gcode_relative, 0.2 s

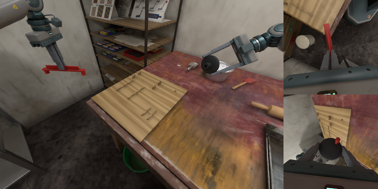R 652 -337 249, 6 84 -54, -67 -37 -65, 89. L 651 399 240, 0 0 -100, -100 8 0, 5. Base. Head 0 42. Camera 139 0 515, 74 0 -67, 0 -100 0

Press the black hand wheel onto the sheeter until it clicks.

T1 G91 G1 X0.0 Y0.0 Z0.0 A0.0 B0.0 C0.0 S78.6
T2 G91 G1 X0.0 Y0.0 Z0.0 A0.0 B0.0 C0.0 S0.0
M100 (base) -0.2 -0.2 -0.1
